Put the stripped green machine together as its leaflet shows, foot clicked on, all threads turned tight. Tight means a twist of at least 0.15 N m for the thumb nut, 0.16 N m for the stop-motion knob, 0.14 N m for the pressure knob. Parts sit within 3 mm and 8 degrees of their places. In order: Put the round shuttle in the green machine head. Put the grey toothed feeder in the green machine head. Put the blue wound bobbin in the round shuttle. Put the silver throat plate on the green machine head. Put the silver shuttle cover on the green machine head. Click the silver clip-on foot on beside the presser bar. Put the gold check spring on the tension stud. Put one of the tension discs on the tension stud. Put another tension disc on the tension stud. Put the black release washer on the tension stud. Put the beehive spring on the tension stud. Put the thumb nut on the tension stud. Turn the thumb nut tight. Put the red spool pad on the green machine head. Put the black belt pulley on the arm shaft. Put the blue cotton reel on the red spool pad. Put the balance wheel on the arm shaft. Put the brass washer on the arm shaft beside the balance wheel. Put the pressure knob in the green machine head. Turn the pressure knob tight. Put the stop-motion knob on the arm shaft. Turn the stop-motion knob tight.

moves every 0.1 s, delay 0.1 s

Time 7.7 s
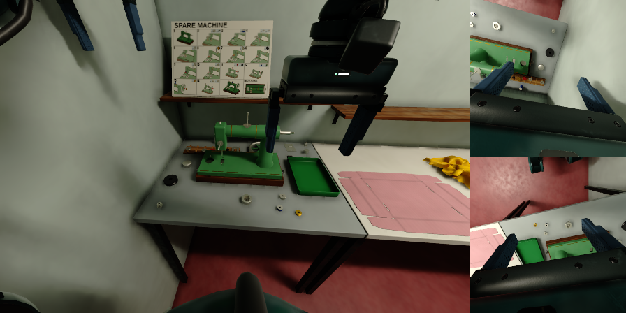C536 R529539306499600499400499507110e598496278 L434505355500600501400500506110e451487291 E504536

hold
R499504502501501503500 L500499507503500501500
R498511506503503507500 L499498517509501501500
R497518510505504511500 L499496527514502502500e503505505
R496522513506505514500 L498494533517502503500e504507507
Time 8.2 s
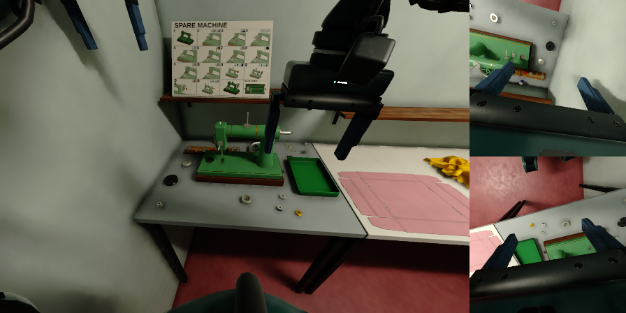C536 R528542307493600503401492510110e600498277 L433505359499600509400499507110e451487291 E504536

R496523514506506515500 L499493537518502504500e502505506
R496524514507506516500 L498491538519502504500e500502503
R495524514507506516500 L498488537519502504500e500503504
R495523514507506516500 L498486536519502505500e501505505
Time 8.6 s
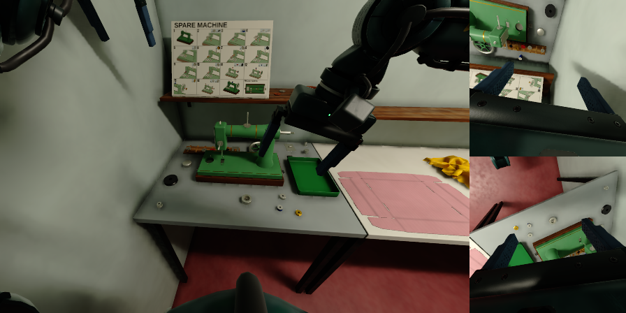C536 R526552313471595513406469516110e609507276 L432501375494594535401491509110e451489294 E504536

R496522514507506516500 L498485536518502506500e501505504
R496522514507507517500 L499484535518502506500e501504504
R497521514506507517500 L499482534519502506500e502503503
R497521514506506516500 L499482533519503506500
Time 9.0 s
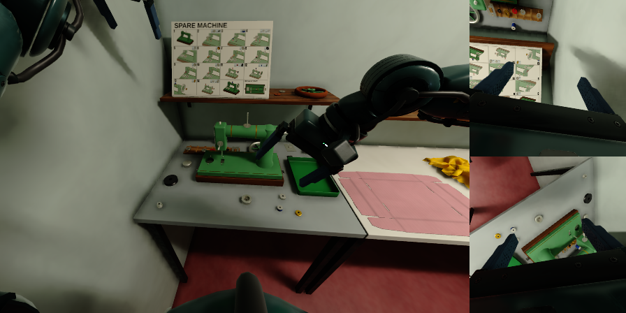C536 R524560318454585524416449520110e618517272 L432496388489583555402481508110e451492296 E504536

R498519514506506516500 L499482531518503507500
R498519513506507517500 L499481530518502508500
R500518513505507517500 L500480529518502509500
R501517513505506516500 L500480528517502509500
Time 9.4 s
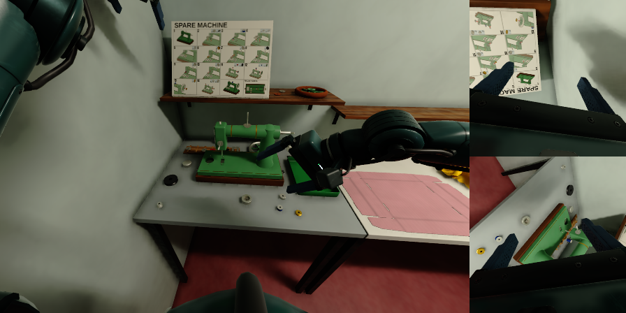C536 R523570325436567537436427522110e624528268 L431487402483561577405468505110e452493297 E504536

R502516513505506517500 L498481527516502510500
R503514513504507517500 L497483525516501510500
R505512513503507517500 L498484522516501511500
R507511513502507517500 L499484521515501513500
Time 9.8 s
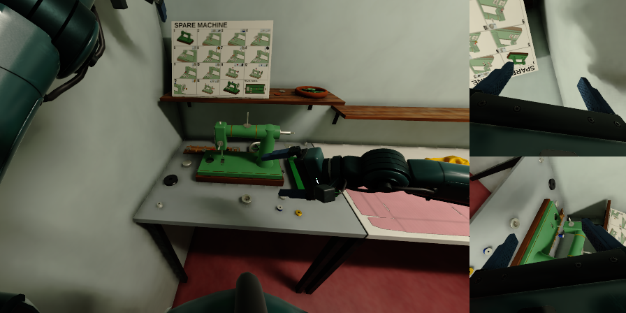C536 R524576330427550546455414522110e627537264 L431480412478542588410456499110e451497300 E504536

R509508513501507517500 L498486519514501513500
R510506513501507517500 L496488518513500514500
R511503512499508517500 L497490516512500515500
R513499511497509516500 L497492515512500515500
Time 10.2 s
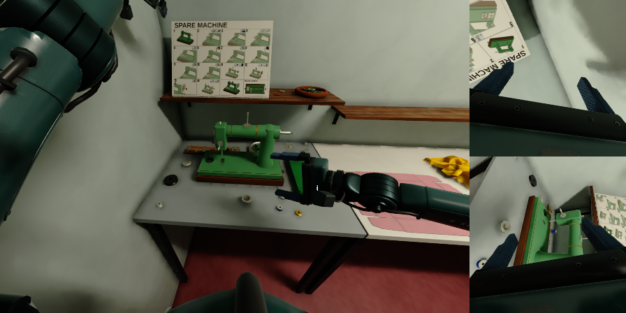C536 R527579335422530555480405524110e629548260 L430474420473518595420440489110e452501303 E504536

R513495510495510514500 L496494513511499516500
R513491509494512512500 L497496511510498516500
R512487508492513510500 L498497509509498517500
R512483507490513509500 L498499508508498517500
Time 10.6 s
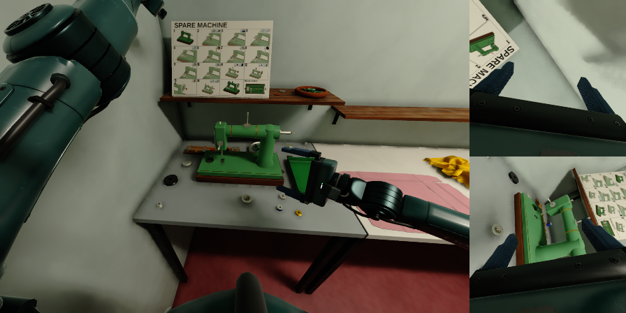C536 R533577340427518566507406533110e630561254 L428471427470494595439425476110e453507306 E504536

R511479506489513508500 L499501507507498518500
R510478504488513506500 L499502506507497518500
R509477503488513505500 L501503504507497518500
R509475502487513504500 L502504503506498518500
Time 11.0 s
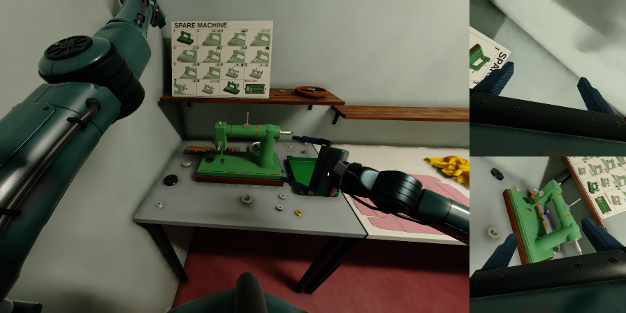C536 R538568342438523575523414545110e629567252 L428472429470476592461414466110e454513309 E504536

R508476501487512503500 L503505502505497518500
R508477500488511502500 L505505501505497518500
R507481500490509502500 L508507501504498518500
R506484500492507501500 L510507500504498518500
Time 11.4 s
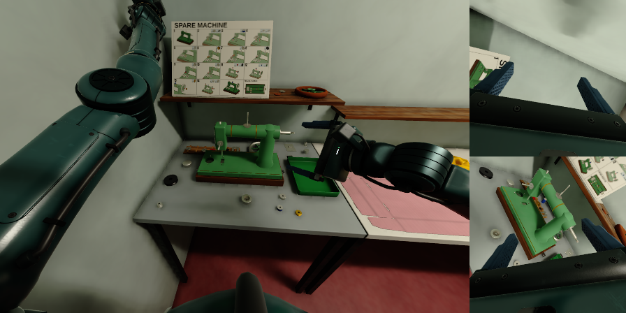C536 R541560342449534579534423554110e627564258 L429474430474464590483410459110e456522312 E504536

R504490500494505500500 L512507499505497518500
R502496500497502500500 L514509499504497519500
L519511498504498520500
L522510496504499520500
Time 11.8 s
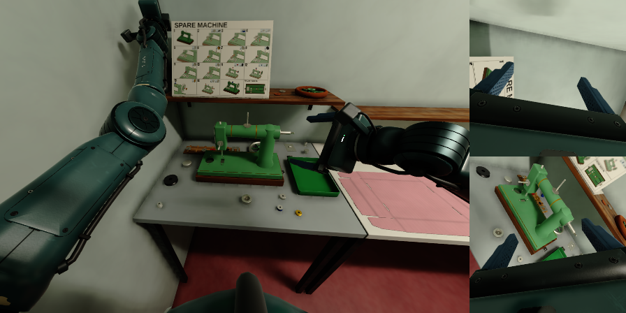C536 R542555342454540579539429559110e626562262 L433478430481454587509411455110e454535315 E504536

R500500500 L523512495504499520500
L525514494504499519500
L528516493504500519500e479528498
L531517492504501519500e481524498
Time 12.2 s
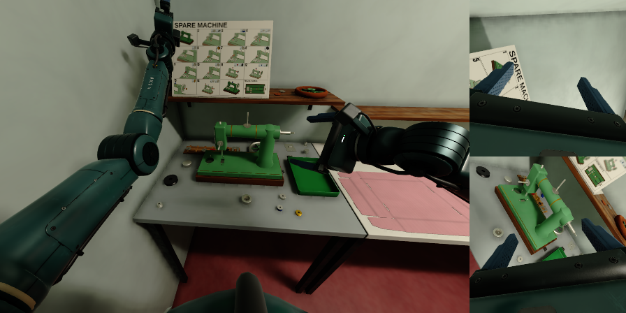C536 R543555342454540579539429558110e626562262 L442483429494446584534420451110e447549316 E504536

L533519490504501520500
L535521489504501519500
L538523486504502519500
L540525484503503519500
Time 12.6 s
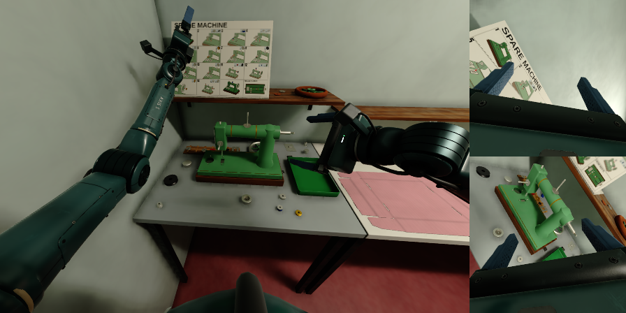C536 R543555342454540579538429558110e626562262 L457492425512442581556437446110e440558315 E504536

L542527481503503518500
L543527478504504517500
L543527475504505516500
L542528473504505515500
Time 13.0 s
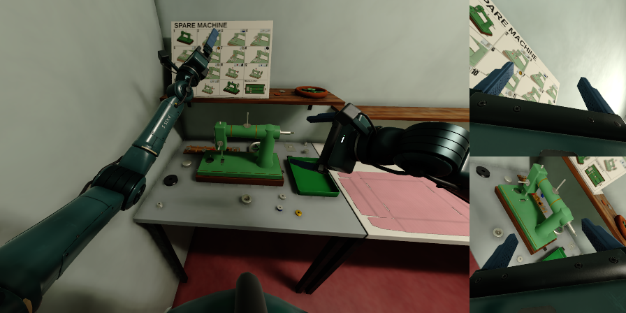C536 R542555342454540579539429558110e626562262 L475504417531444577567456441110e435568312 E504536

L541527471503505514500
L539526469503506513500
L537524466503506511500
L535524464502506510500
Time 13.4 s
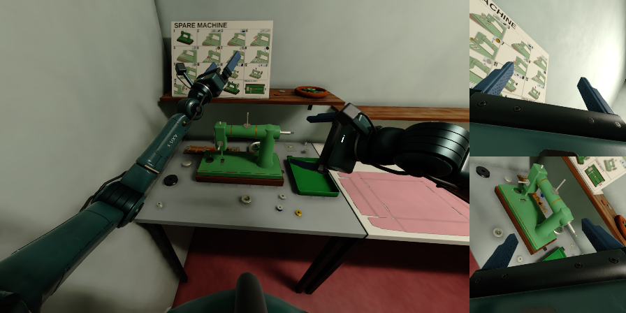C536 R542555342454540579539429558110e626562262 L491514406546448572570470435110e433577308 E504536

L533523462502506508500
L531522459502506507500e501524484
L526519459501506506500e501523483
L522516459501506505500
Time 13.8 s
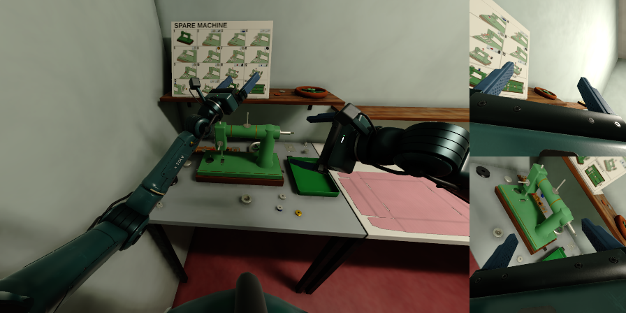C536 R542555342454540579538429558110e626562262 L507525388559454566567482428110e435589302 E504536

L516513464500505503500
L511510471500504502500
L506505481
L503502492500501500500
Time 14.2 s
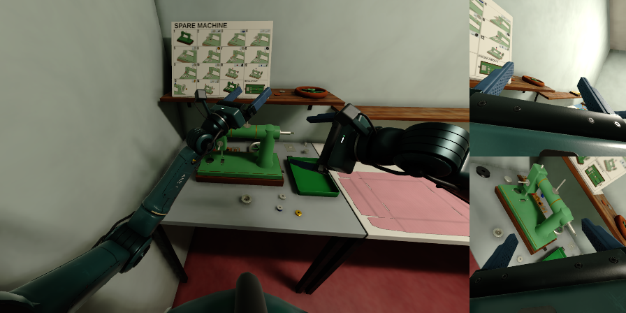C536 R542555342454540579538429558110e626562262 L513531374566456562562485423110e437598294 E504536

hold
hold
hold
R500497500 L500497500
R500490500e500490500 L500490500e498490501
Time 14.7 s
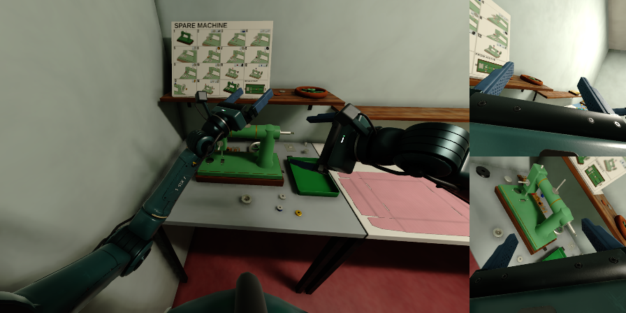C536 R542555342454540579538429558110e626562262 L514531373566456562562485423110e437599293 E504536

R500483500e500483499 L500483500e498482501
R500483499e500481499 L500482500e498480500
R500489499e500487499 L500489500e499487499
Le500495500
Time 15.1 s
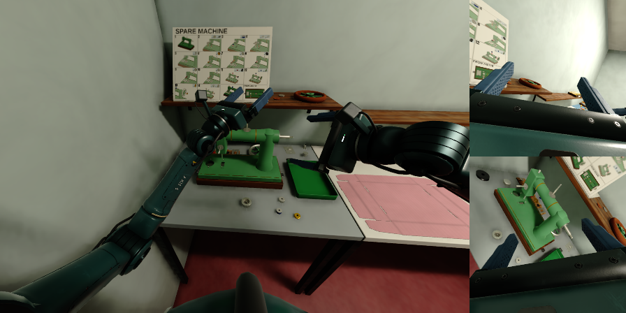C536 R543555342454540579539428558110e626561262 L514530373566456561562485423110e437598294 E504536

hold
hold
hold
hold
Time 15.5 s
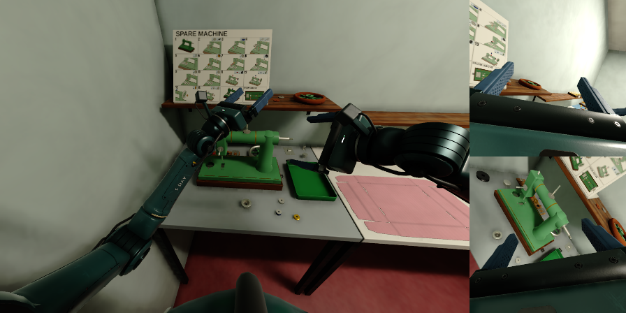C536 R543555342454540579538429558110e626562261 L514531373566457562562485423110e437599293 E504536

B502499502
B510496511
R500500501 B523491525
B537485540
